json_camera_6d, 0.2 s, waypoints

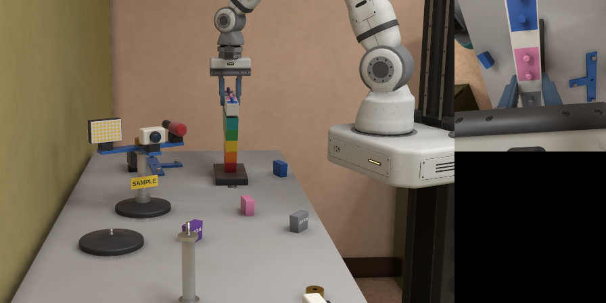R 8 -141 1998, 0 97 22, -100 1 -5, 31. Base. Camera 533, 0 -97 -22
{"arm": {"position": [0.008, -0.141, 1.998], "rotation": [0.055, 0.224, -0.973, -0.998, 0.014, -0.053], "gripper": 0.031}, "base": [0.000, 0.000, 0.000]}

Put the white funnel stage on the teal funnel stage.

{"arm": {"position": [0.009, -0.135, 2.000], "rotation": [0.055, 0.224, -0.973, -0.998, 0.014, -0.053], "gripper": 0.000}, "base": [0.000, 0.000, 0.000]}
